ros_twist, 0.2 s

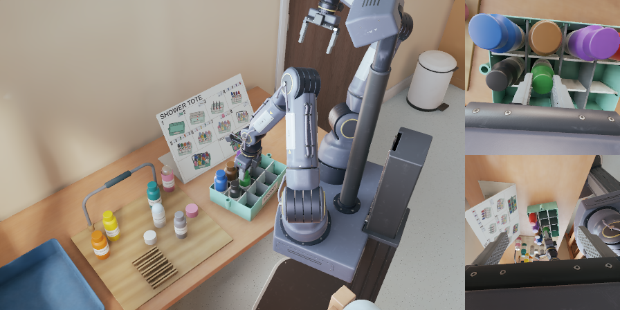R 279 -443 470, 8 38 -92, -98 21 0, 110. L 362 -34 122, 14 -2 -99, -13 -99 0, 30. Base. Camera -168 1067 1412, 33 -63 -70, -89 -46 0

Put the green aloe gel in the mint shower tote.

right_twist: {linear: {x: 0.000, y: 0.000, z: 0.000}, angular: {x: 0.00, y: 0.00, z: 0.00}}
right_gripper: {position: 0.110}
left_twist: {linear: {x: 0.000, y: -0.001, z: -0.010}, angular: {x: 0.00, y: 0.00, z: 0.00}}
left_gripper: {position: 0.041}
cmd_vel: {linear: {x: 0.000, y: 0.000}, angular: {z: 0.00}}
